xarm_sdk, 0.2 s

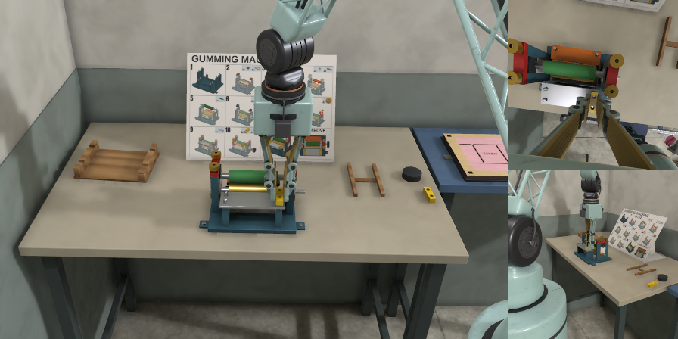R 424 -480 926, 0 0 -100, -100 0 0, 15. Base. Camera 468 509 1627, 1 -84 -55, -100 -2 1
arm.set_servo_cartesian([424.2, -479.8, 926.0, 179.8, 0.0, -90.0])
arm.set_gripper_position(70)
base.move(0.0, 0.0, 0.0)

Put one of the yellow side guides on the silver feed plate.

arm.set_servo_cartesian([424.2, -479.8, 922.0, 179.8, 0.0, -90.0])
arm.set_gripper_position(37)
base.move(-0.1, -0.1, 0.0)
